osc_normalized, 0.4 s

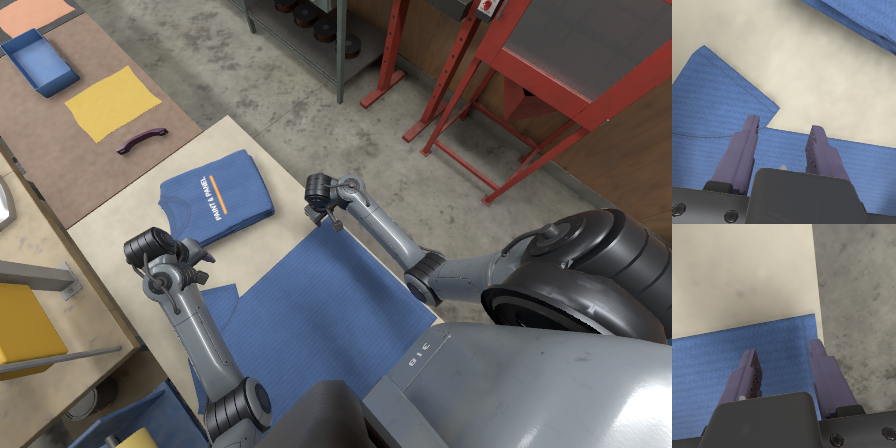R 437 -209 79, 0 0 -100, 1 -100 0, 45. L 541 149 173, 0 0 -100, 1 -100 0, 45. Base. Head -44 72. Camera 197 -36 898, 22 -22 -95, -70 -72 0

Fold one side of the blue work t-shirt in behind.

[0.000, 0.001, -0.071, 0.000, 0.000, 0.000, 0.04, 0.019, 0.432, -0.321, 0.000, 0.000, 0.000, 0.05, 0.000, 0.000, 0.000, 0.000, 0.000]
